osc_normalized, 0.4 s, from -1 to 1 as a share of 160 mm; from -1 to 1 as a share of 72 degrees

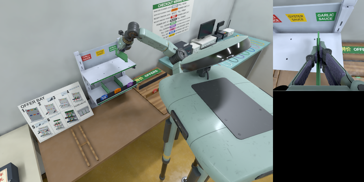R 721 268 465, 56 31 -77, 38 -92 -9, 3. Base. Camera -297 410 983, 73 -18 -66, -28 -96 -5

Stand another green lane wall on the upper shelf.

[-0.018, 0.699, -0.112, -0.056, -0.005, -0.024, 1.00, 0.000, 0.000, 0.000]
